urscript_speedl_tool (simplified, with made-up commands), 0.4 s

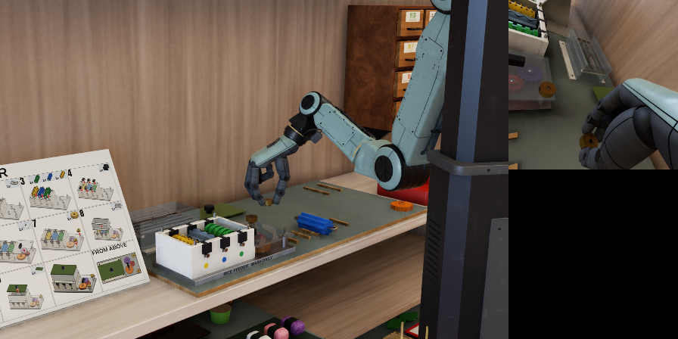R 39 493 1687, 0 100 -2, -100 0 -5, 18, tips 19 35 149, 31 72 150, 8 73 149, -13 52 67. Base. Camera 579, 0 24 97, 100 -1 0

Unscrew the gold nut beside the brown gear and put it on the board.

speedl(in_tool([-0.017, 0.001, 0.112, 0.01, 0.00, 0.03]), a=5)
rq_move(248)
set_thumb([0.000, 0.000, 0.000])
set_index([0.000, 0.000, 0.000])
set_middle([0.000, 0.000, 0.000])
set_ring([0.000, 0.000, 0.000])
set_base([0.000, 0.000, 0.000])
